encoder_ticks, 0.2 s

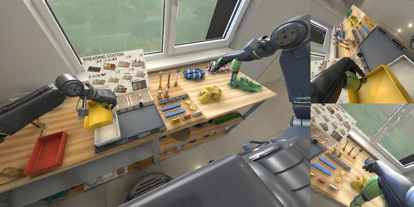R joints 4 74 37 114 79 -98 14, 373 -465 1093, 0 0 -100, 100 0 0, 96, tips 15 -12 123, 21 106 124, 4 106 125, -13 107 122, -28 104 102. L joints 80 37 -80 99 83 -63 -28, 508 74 938, 24 16 -96, -12 98 14, 0, tips 15 -40 124, 17 -52 125, 7 -45 62, -10 -43 56, -22 -42 51. Torso joints 403. Base. Camera 96 -29 1369, 62 -23 -75, -35 -94 0
2099,2889,2469,3340,2946,928,2202,96,15,-12,123,21,106,124,4,106,125,-13,107,122,-28,104,102,2964,2467,1134,3170,2990,1333,1728,0,15,-40,124,17,-52,125,7,-45,62,-10,-43,56,-22,-42,51,403,0,0,2048

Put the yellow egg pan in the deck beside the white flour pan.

2099,2889,2469,3340,2946,928,2202,96,15,-12,123,21,106,124,4,106,125,-13,107,122,-28,104,102,2980,2372,1113,3192,2915,1302,1863,0,21,-77,102,24,-19,104,7,-45,63,-10,-43,56,-21,-42,51,403,0,0,2048
